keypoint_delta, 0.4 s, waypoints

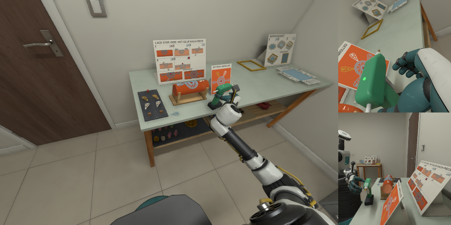R 336 387 509, -16 34 92, 99 3 16, 74, tips 15 3 125, 21 91 125, 4 91 125, -12 92 122, -28 93 108. Base. Camera 506, 4 74 68, 100 -6 0

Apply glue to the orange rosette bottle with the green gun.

R501507501501499500501499499t500500500i500500500m500500500r500500500l500501500 B500500500
